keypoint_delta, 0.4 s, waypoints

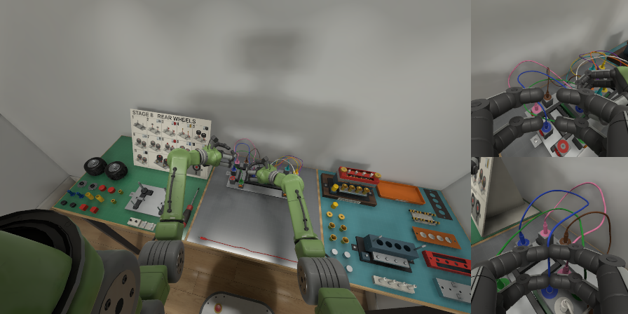R 77 697 554, -54 46 70, 79 -1 61, 0, tips 18 -6 130, 18 5 132, -18 6 130, -18 -8 130. L -22 601 560, 68 47 56, 63 0 -78, 12, tips 19 14 131, 18 -14 131, -18 -14 131, -18 14 131. Base. Camera 1638, 0 75 67, 100 0 0

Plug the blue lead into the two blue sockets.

R501497499489503489509503504t500493500i500509498m500509500r500492500 L491496460495518488503516484t500500500i500501499m500500500r500500500 B500500500
